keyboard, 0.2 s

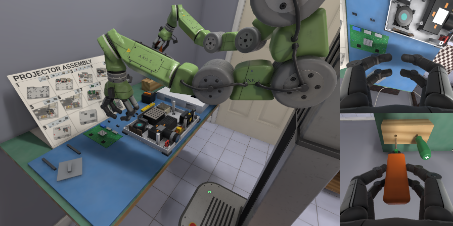R -62 253 1180, -41 87 27, -53 1 -85, 35, tips 19 -25 146, 18 26 146, -18 25 146, -18 -26 146. L -158 363 528, 0 100 0, 96 0 -29, 16, tips 18 16 131, 18 -16 131, -18 -16 130, -18 16 130. Base. Camera 506, 3 53 85, 100 -6 0

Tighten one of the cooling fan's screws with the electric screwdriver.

R> r1 x15 L> x1
